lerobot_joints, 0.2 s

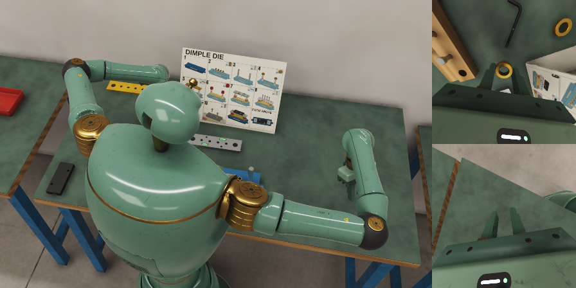R joints 71 77 -69 105 127 -138 23, 374 -492 194, -20 -28 -94, -82 57 0, 27. L joints 90 55 -107 101 107 -83 -37, 455 305 86, 0 1 -100, 95 -31 0, 35. Torso joints 391. Base. Camera -445 -415 1352, 54 28 -79, 47 -88 0
{"right_j1.pos": 71.5, "right_j2.pos": 76.5, "right_j3.pos": -68.5, "right_j4.pos": 104.7, "right_j5.pos": 127.4, "right_j6.pos": -138.0, "right_j7.pos": 22.7, "right_grip.pos": 24, "left_j1.pos": 90.2, "left_j2.pos": 55.1, "left_j3.pos": -107.2, "left_j4.pos": 100.6, "left_j5.pos": 106.7, "left_j6.pos": -83.0, "left_j7.pos": -37.2, "left_grip.pos": 32, "t1.pos": 390.9, "forward.pos": 0.0, "left.pos": 0.0, "turn_left.pos": 0.0}

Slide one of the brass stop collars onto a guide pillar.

{"right_j1.pos": 71.4, "right_j2.pos": 76.5, "right_j3.pos": -68.5, "right_j4.pos": 104.6, "right_j5.pos": 127.3, "right_j6.pos": -138.0, "right_j7.pos": 22.5, "right_grip.pos": 24, "left_j1.pos": 91.6, "left_j2.pos": 48.7, "left_j3.pos": -107.6, "left_j4.pos": 103.3, "left_j5.pos": 107.2, "left_j6.pos": -84.6, "left_j7.pos": -23.1, "left_grip.pos": 0, "t1.pos": 390.9, "forward.pos": 0.0, "left.pos": 0.0, "turn_left.pos": 0.0}
